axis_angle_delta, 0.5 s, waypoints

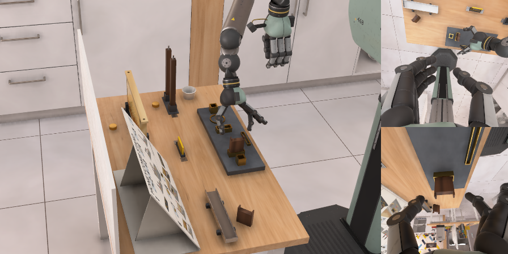R 525 -100 121, 2 49 -87, -100 5 1, 83, tips 0 -51 145, 23 102 129, 0 50 147, -23 102 129. L 484 20 461, 0 0 -100, 0 -100 0, 34, tips 0 27 145, 23 -25 147, 0 -25 147, -23 -25 147. Base. Camera 1205 1333 1266, -27 -76 -59, -95 31 3

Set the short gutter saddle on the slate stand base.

right position: 0.0 0.1 -0.1; rotation: -0.41 0.65 0.64 0.1; gripper: 10.5; thumb: 0.0 -1.2 0.0; index: 0.0 -0.6 0.5; middle: 0.0 1.1 0.0; ring: 0.0 -0.6 0.5
left position: 0.1 0.1 0.0; rotation: -0.79 -0.56 0.24 0.1; gripper: 3.4; thumb: 0.0 0.0 0.0; index: 0.0 0.0 0.0; middle: 0.0 0.0 0.0; ring: 0.0 0.0 0.0
